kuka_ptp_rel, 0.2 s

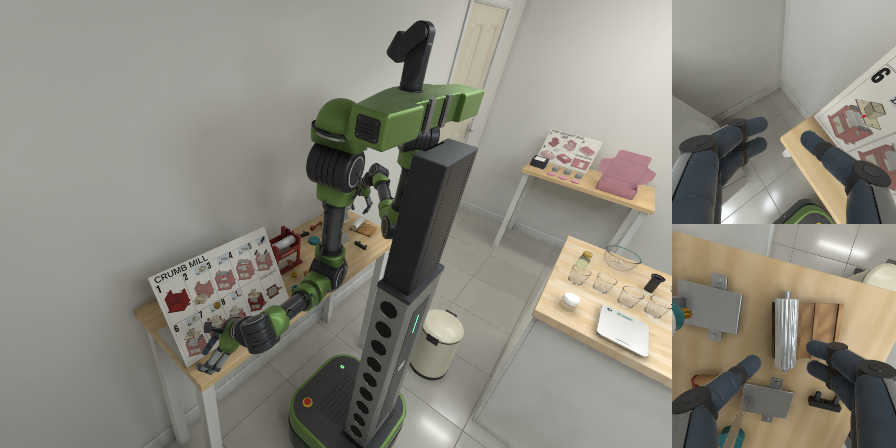R joints 42 -6 117 32 -87 123, 395 -432 114, 0 -6 -100, -95 -32 2, 45, tips 0 -32 146, 12 30 146, -12 30 147. L joints 100 -11 114 56 -107 41, 170 592 123, 41 50 -77, 78 -63 0, 32, tips 0 25 145, 12 -24 146, -12 -24 147. Torso joints 789. Base. Camera -421 886 981, 49 -69 -53, -76 -64 11

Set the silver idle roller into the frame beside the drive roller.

R: PTP_REL {A1 1.36, A2 -0.05, A3 -3.64, A4 0.76, A5 3.27, A6 1.20}
R: GRIP(45.0)
L: GRIP(32.0)
